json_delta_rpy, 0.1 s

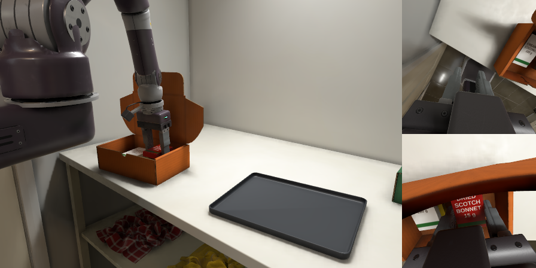R 467 -40 71, 9 -1 -100, -2 -100 1, 54. L 404 246 181, -1 0 -100, 16 -99 0, 31. Base. Camera -203 -615 362, 82 51 -27, 53 -85 -1

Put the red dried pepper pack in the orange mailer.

{"right": {"position": {"x": 0.2, "y": -0.2, "z": -8.2}, "grip": 0.55}}
